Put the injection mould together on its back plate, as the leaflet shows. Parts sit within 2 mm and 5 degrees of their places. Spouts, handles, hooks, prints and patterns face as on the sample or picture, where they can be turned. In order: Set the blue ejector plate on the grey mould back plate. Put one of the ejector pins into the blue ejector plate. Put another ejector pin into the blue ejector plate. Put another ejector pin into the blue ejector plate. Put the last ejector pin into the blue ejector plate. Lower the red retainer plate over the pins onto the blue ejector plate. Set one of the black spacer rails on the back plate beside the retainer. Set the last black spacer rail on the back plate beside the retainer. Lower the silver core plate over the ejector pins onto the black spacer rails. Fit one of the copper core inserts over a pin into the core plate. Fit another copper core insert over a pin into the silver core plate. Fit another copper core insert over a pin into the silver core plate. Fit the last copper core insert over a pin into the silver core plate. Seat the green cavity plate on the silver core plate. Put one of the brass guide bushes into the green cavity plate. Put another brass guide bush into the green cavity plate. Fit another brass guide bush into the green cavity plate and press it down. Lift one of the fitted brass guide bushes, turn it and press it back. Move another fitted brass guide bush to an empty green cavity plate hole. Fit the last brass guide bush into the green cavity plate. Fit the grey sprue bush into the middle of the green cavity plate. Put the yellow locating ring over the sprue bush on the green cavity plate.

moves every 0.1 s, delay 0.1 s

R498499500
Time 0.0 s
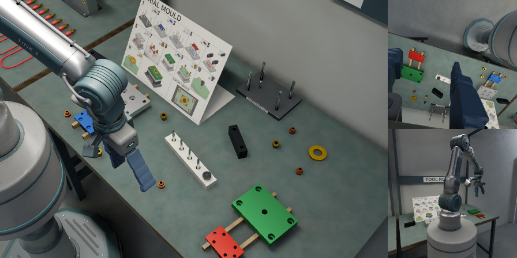C552 R459709382500600500428500569090e381601416

R498497500
R498493500e501494500
R499486500e501487499
R499480500e501480499
R498476500e501478500
R498471500e499477500
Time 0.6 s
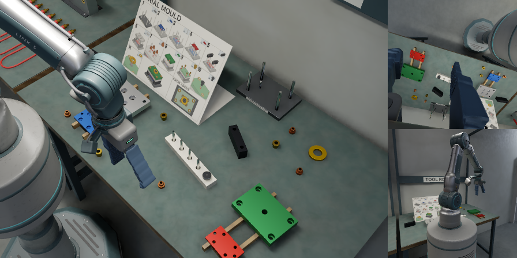C552 R459703382499600500428500569090e381594416

R498471500e499477500
R499474500e500477500
R499477500e501478499
R499477500e501478499
R498476500e500478500
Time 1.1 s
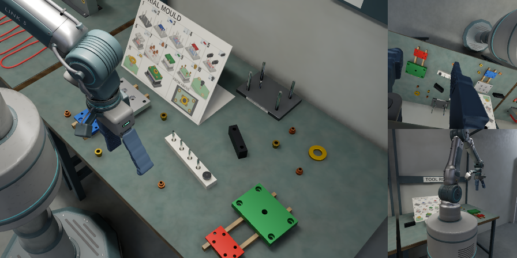C552 R459690382499600500428500569090e381583416

R498477500e501478500
R498478500e501478499
R498478500e501478499
R498477500e501478500
R498476500e500478500
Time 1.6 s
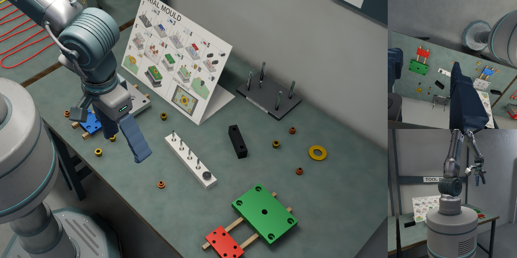C552 R459679382499600500428500569090e381572416

R498476500e501478500
R498477500e501478499
R498478500e501478499
R498479500e502478499
R498482500e503478498
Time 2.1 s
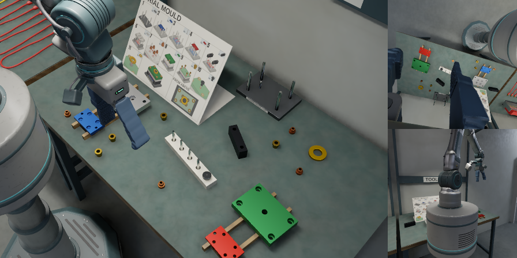C552 R458667382499600500428500569090e381560416

R498487500e503484498
hold
hold
hold
hold
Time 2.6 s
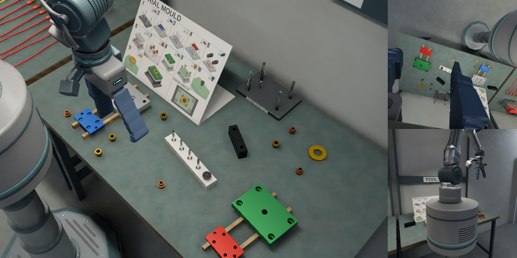C552 R458664382499600500428500569090e381556416

hold
hold
B501498500
B503490500
B506480500
B510468499
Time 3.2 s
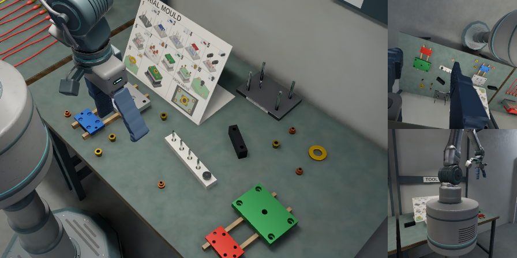C552 R460664381500600500428500569090e385556414

R502500498 B513458499
B516449499
B518442499
B520437499
B521433499
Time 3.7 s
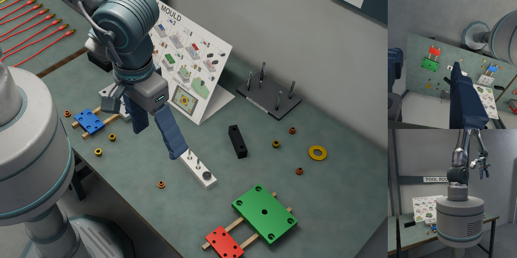C552 R483664369500600500428500569090e409556402

B521431499
B521432498
B520434498
B519439499
B517445499
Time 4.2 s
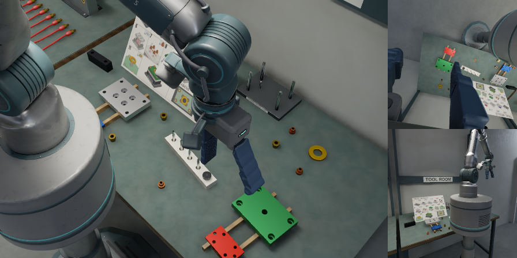C552 R517664351499600500428500570090e440556386

B514453499
B512462499
B509472500
B505484500
hold
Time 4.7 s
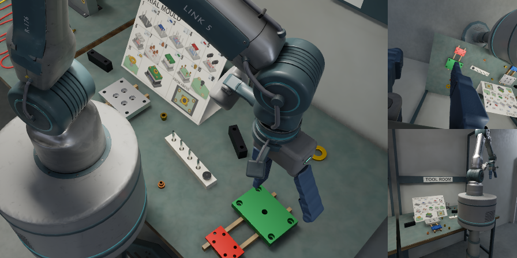C552 R533664343499600500428500570090e456556378

hold
hold
hold
hold
hold
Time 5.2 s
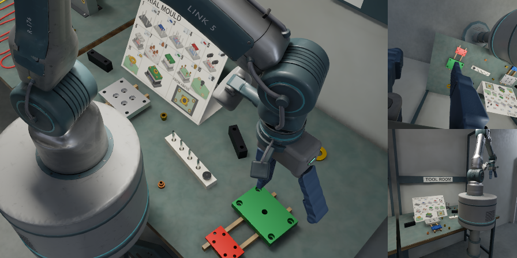C552 R533664342499600500428500570090e456556377

hold
hold
R498503506500499500484
R499509513499499501500
R498518525498497502500
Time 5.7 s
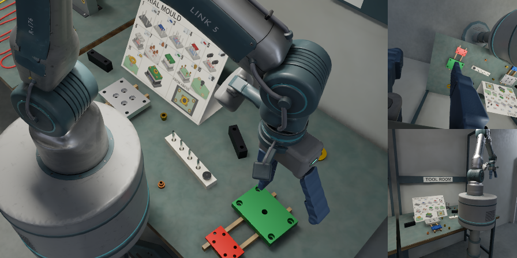C552 R533665344499600500428500569087e457556378

R497525536497495502500
R494530544497494503500
R492531547498493503500
R491531547498492503500
R489530546498491502500
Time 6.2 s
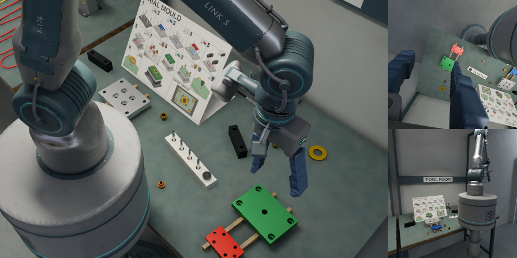C552 R531679363494600494422499562074e461557383

R487530546498491502500
R485529546498491502500
R484529547499490502500
R483528547499489502500
R480528546499489502500
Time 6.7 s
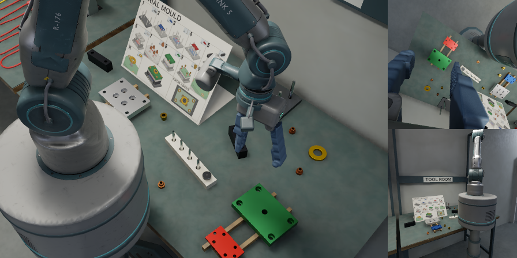C552 R525694387492599488412499548074e468559391

R478528545499488502500
R476527545499488502500
R476527544499487502500
R474527543499487501500
R472527542499487501500
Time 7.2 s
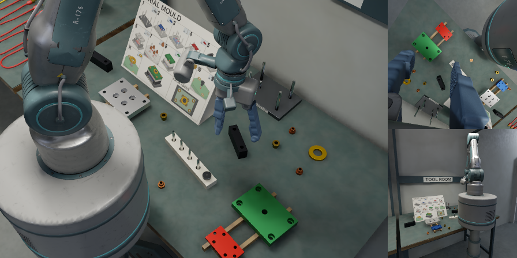C552 R513710411492598482404497526074e476564405

R470526542499487501500
R469526541500486502500
R468527540500486502500
R467527539500486501500
R465526538500486501500
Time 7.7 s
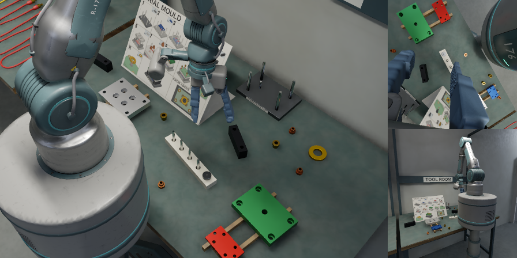C552 R498724431495597477400496503074e478571426

R464526537501486501500
R463526536502486501500
R462526534502486500500
R460526532502487500500
R459526531502487501500
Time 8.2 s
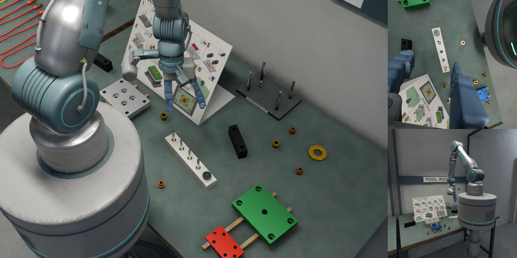C552 R479738449501597477402496478074e469581448

R458526530503487502500
R458526528503487501500
R456526525504488501500
R454526523504488502500
R453526521504489503500
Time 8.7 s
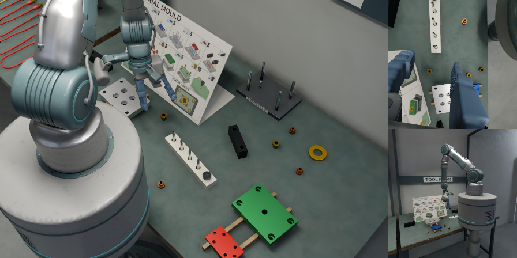C552 R457751463504598481410495457074e452593466

R453526519504489503500
R452526516505490503500
R451526513505491503500
R450527509505491504500
R450527507504491504500
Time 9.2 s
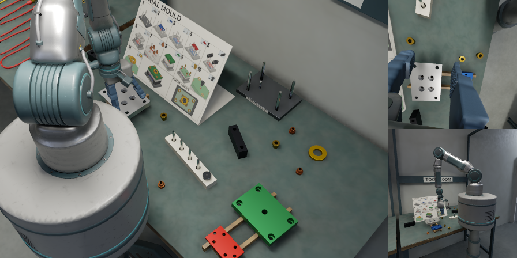C552 R435763471503599487418495443074e431605476

R450528503504492505500
R450527500504493506500
R455525495503494506500
R462521494502496505500
R474515495502497504500
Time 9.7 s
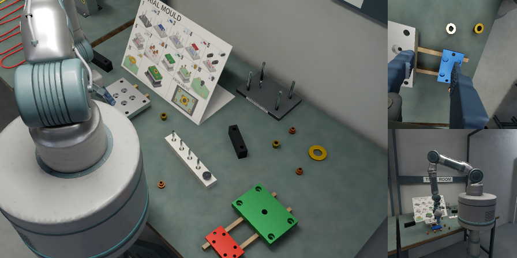C552 R411776471497600492426492433074e410618480

R484509496
R493504497
hold
hold
hold
